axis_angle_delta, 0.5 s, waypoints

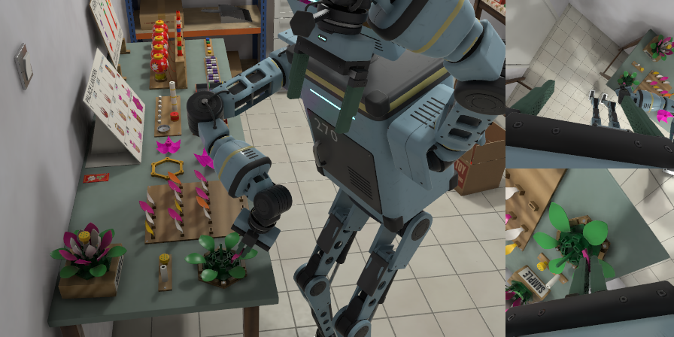R 392 -8 82, 24 -31 -92, -54 75 -39, 5. L 445 318 688, 21 0 -98, 0 -100 0, 110. Base. Camera 898 867 1084, -42 -69 -59, -85 52 0

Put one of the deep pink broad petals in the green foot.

right position: 0.0 0.0 -0.8; rotation: -0.44 0.68 -0.59 0.9; gripper: 1.9
left position: 0.0 0.0 0.0; rotation: -0.06 -1.00 -0.07 0.3
base: 0.0 0.0 0.0
